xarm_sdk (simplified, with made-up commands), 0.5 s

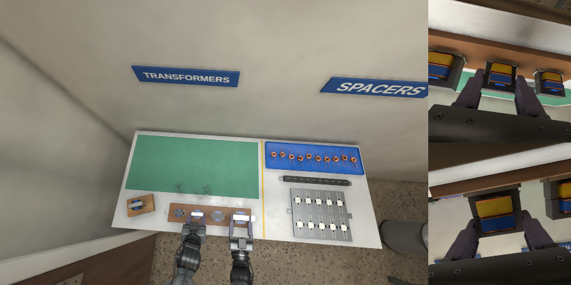R 191 -116 867, 98 -7 -18, 7 100 0, 67. L 199 76 850, 64 -5 -77, 7 100 0, 50. Base. Head 0 69. Camera 216 0 1733, 36 0 -93, 0 -100 0
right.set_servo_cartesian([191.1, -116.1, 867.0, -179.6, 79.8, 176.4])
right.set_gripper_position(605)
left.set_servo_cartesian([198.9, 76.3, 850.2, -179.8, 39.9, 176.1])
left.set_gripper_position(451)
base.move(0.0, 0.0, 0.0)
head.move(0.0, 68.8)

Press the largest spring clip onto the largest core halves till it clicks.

right.set_servo_cartesian([190.2, -115.0, 870.4, -180.2, 79.9, 176.0])
right.set_gripper_position(516)
left.set_servo_cartesian([198.4, 77.0, 848.6, -179.9, 39.5, 175.8])
left.set_gripper_position(362)
base.move(0.0, -0.1, 0.0)
